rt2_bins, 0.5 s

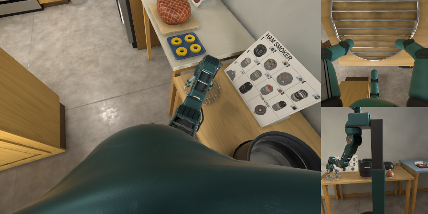R 550 -315 74, 0 0 -100, -93 38 0, 95, tips 0 -56 152, 48 28 152, -49 28 153. Base. Camera 91 -11 776, 44 -8 -89, -17 -99 0

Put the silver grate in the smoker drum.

0 127 128 94 128 128 128 89 128 128 128 128 128 128 128 128 128 128 128 128
